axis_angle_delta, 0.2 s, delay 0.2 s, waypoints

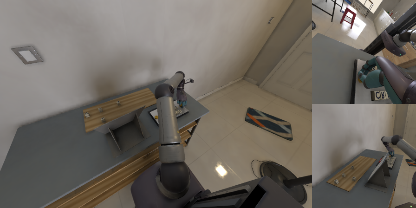R 431 -392 791, -1 0 -100, -93 36 1, 0, tips 29 49 118, 23 63 125, 6 64 124, -10 42 60, -21 40 54. Base. Head -31 44. Camera 11 109 1409, 61 -36 -70, -51 -86 0

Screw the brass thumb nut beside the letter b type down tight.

position: 0.7 0.3 0.0; rotation: 0.00 -0.02 1.00 22.0; gripper: 4.8; thumb: -1.9 -3.9 0.6; index: 0.1 0.9 0.1; middle: 0.0 0.9 0.1; ring: 0.0 -0.2 0.6; little: 0.0 -0.1 0.5
base: 0.0 0.0 0.1
